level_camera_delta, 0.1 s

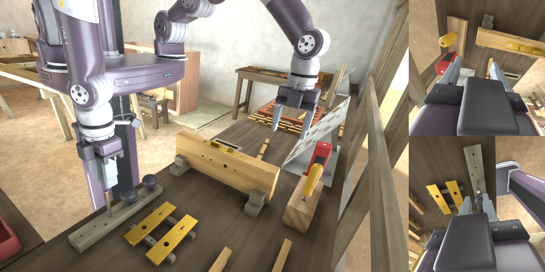R -218 351 422, 1 100 -1, -82 1 57, 28. L 255 237 539, 1 100 0, -83 1 55, 68. Base. Camera 504, 3 45 89, 100 -7 0

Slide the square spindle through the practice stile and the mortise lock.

R507500500500500501500 L508504500500500501500 B501501500
